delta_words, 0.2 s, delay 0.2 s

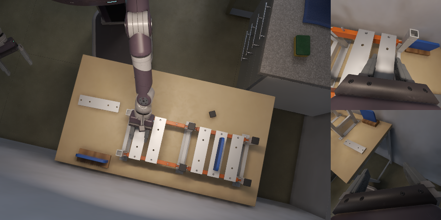R -638 1355 365, 33 70 -63, -89 0 -46, 94. L -114 1371 62, -16 72 -67, -97 0 22, 49. Base. Camera 1522, 0 99 13, 100 0 0

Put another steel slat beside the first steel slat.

R right 44 down 15 near 20 tipaway 1 ccw 7 close 22 L up 8 open 10 B500500500
